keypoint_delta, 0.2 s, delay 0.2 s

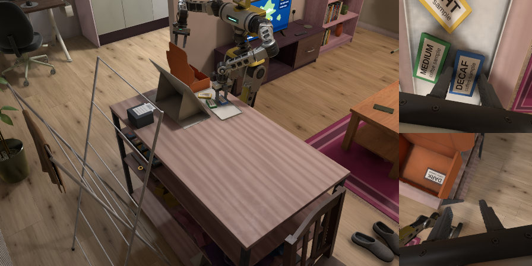R -148 1018 2218, -14 91 -39, -94 0 34, 50. L 123 1161 1768, 1 100 1, 89 -1 45, 46. Base. Camera 2058, -1 63 78, 100 1 0

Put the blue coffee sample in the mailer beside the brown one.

R500500500 L455443560493501500503501500 B500500500
